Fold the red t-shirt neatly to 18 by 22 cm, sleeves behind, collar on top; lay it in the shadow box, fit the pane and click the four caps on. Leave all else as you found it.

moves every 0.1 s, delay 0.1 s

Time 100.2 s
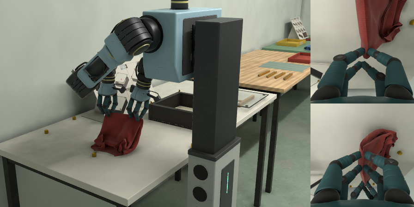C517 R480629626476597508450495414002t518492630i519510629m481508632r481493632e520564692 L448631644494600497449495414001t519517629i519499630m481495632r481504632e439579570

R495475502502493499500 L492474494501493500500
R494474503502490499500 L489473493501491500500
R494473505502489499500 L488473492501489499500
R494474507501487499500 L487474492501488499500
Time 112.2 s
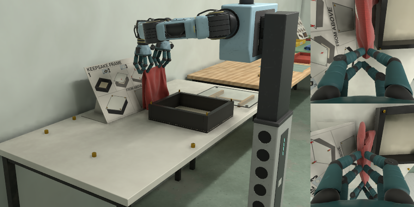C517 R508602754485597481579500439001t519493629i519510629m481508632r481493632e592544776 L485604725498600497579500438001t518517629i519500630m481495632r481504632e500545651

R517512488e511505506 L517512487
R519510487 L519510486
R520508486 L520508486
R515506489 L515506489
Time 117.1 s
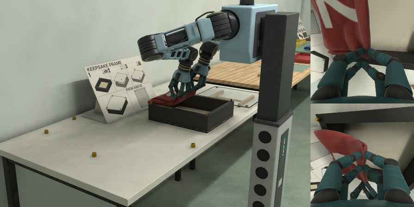C517 R550626726464593497576527441001t519493629i519510629m481508632r481493632e618556783 L527627697476596514576527440001t518517629i519500630m481495632r481504632e497559628

R515515489 L515515489
R515515489 L514515489
R514514490 L514514489
R514514490 L514513490
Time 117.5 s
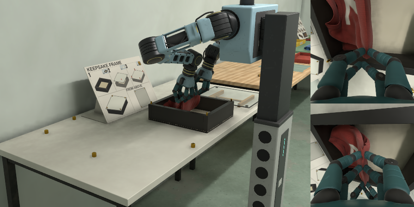C517 R555631722464593497576527441001t519493629i519510629m481508632r481493632e619560782 L532633693476596514576527441001t518516629i519500630m481495632r481504632e498562628

R513512491 L513512491
R513512491 L513512491
R513511491 L512511491500500499500
R512511491 L512511491
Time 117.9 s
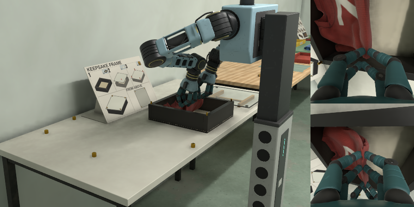C517 R559636720464593497576527441001t519493629i519510629m481508632r481493632e620563781 L536637690476596514576527440001t518517629i519500630m481495632r481504632e499565628

R511510492499500499500 L511510492499500498500
R511509493 L511510492
R510509493498499498500 L510509493498500498500
R509507494 L509508493
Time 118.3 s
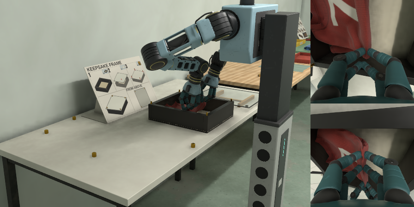C517 R562639717465594496576526441001t519493629i519510629m481508632r481493632e621565780 L540640688478597513576525440001t518517629i519500630m481495632r481504632e500568628

R507505495 L507505495
hold
hold
hold
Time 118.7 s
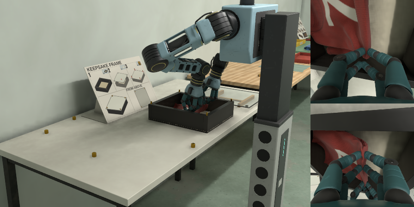C517 R564641716466594495577525441001t519493629i519510629m481508632r481493632e622565780 L542642687479597512576524440001t518517629i519500630m481495632r481504632e501569628

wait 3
R503502498499501499500 L503502498499500499500
R505504496498501498500 L505504497499500498500
R507505495498501497500 L507505495498500497500
R508506494498500496500 L507506495498500496500
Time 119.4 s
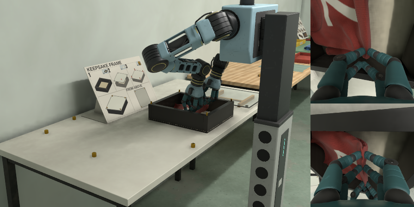C517 R565641716467594494577523440001t519493629i519510629m481508632r481493632e622566780 L542643686480597511576523440001t518517629i519500630m481495632r481504632e501569628

R508506494498500496500 L507506494497500496500
R507506494498500497500 L507506495497500496500e500500502
R507506495497500497500 L508506495497500497500
R507506495497500497500 L507506495498500497500
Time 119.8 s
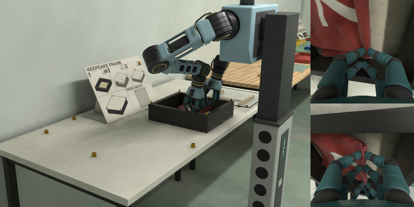C517 R567643714471595492577519440001t519493629i519510629m481508632r481493632e622566779 L545645685484598508577518439001t518517629i519500630m481495632r481504632e502570628

R507506495497500496500 L507506495498499497500
R507506495 L507506494498499496500
R507506495498499497500 L507506495497500496500
R506506495498499497500 L506505495497500496500
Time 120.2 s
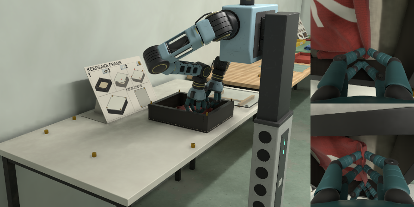C517 R570646712474596489578514439001t519493629i519510629m481508632r481493632e622567779 L547647683487599506578513439001t518517629i519500630m481495632r481504632e502571628

R504504497498500497500 L505504497
hold
hold
R501500499
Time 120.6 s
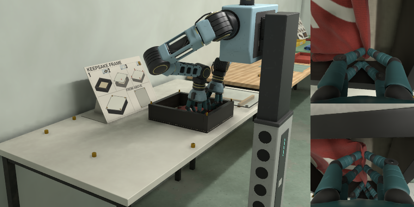C517 R571647712477597487578510439001t519493629i519510629m481508632r481493632e622567779 L548648682490599503578510439001t518517629i519500630m481495632r481504632e503571628

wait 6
Ri500462470 Li500537465m500542462
Rt499521487i500468478m500463471r500536471 Lt501477489i500530474m500536471r500464470
Rt499506496i500486493m500483489r500515489 Lt501488497i500509492m500514490r500486489
Rt500492501i500504501m500505498r500494498 Lt501499501i500487500m500492498r500509498
Rt500489502i500508502m500510499r500489499 Lt501502502i500483502m500488500r500514500
Rt500489502i500510502m500511500r500488500 Li500483501r500513501
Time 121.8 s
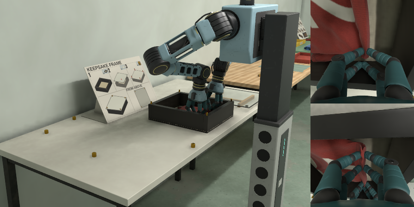C517 R571647711477597487578510439007t519488629i519511630m481510631r481491630e622568779 L548648682490599503579510439006t518515630i519493630m481492630r481507630e503571628

R500500499r500492501 Li500489501
Rt500499500i500502500m500503500r500497500 Li500497500
Rt500499500
Rt500504499i500493498m500493498r500506498 Lm500499500
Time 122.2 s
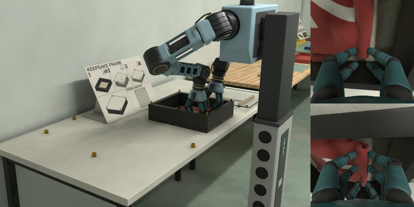C517 R571647711477597487578510439022t519481631i519519631m481519631r481482631e622568779 L548648682490599503579510439021t519518631i519481631m481483631r481518632e503571628

Rt500508498i500487496m500487496r500513496 Li500501500
Rt500512496i500482493m500481493r500518493
Rt500508497i500488495m500488495r500512495
Rt500503499i500495499m500496499r500503499
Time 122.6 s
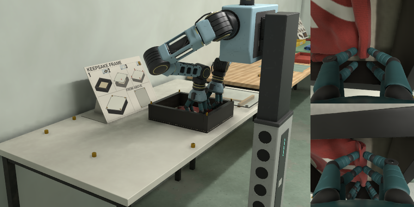C517 R571647711477597487578510439004t519488629i519508628m481506627r481494627e622568779 L548648682490599503579510439020t519518631i519482631m481482631r481518632e503571628

Rt500501500i500499500m500501501r500499501
R501498499t500500501i500500501m500503502r500497502 L500498499
R501497499t500499501i500501501m500503502r500497502 L500497499
R501495499i500502501m500503502r500497502 L501494499
R501493499m500503502 L502493498
R503490498i500501501r500498501 L503490498
